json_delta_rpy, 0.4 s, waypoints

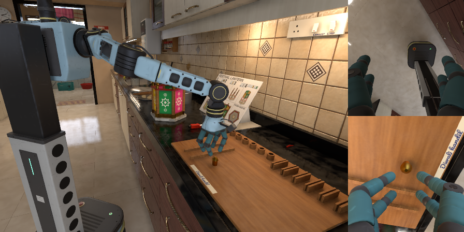R 16 -744 69, 1 0 -100, -82 58 0, 33, tips 19 -24 131, 19 25 131, -19 25 131, -19 -25 131. L 378 249 360, 0 0 -100, 0 -100 0, 112, tips 19 66 131, 19 -66 131, -19 -66 131, -19 66 131. Base. Camera -631 -812 415, 90 30 -32, 32 -95 1

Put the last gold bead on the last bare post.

{"right": {"position": {"x": -1.9, "y": -2.3, "z": -39.9}, "rotation": {"roll": -0.8, "pitch": 0.4, "yaw": 0.0}, "thumb": {"thumb_x": 0.0, "thumb_y": -0.1, "thumb_z": 0.0}, "index": {"index_x": 0.0, "index_y": -0.4, "index_z": -0.1}, "middle": {"middle_x": 0.0, "middle_y": 0.1, "middle_z": -0.1}, "ring": {"ring_x": 0.0, "ring_y": -0.1, "ring_z": -0.1}}, "left": {"position": {"x": 0.0, "y": -0.2, "z": 0.0}, "rotation": {"roll": -0.1, "pitch": 0.0, "yaw": 0.0}}}
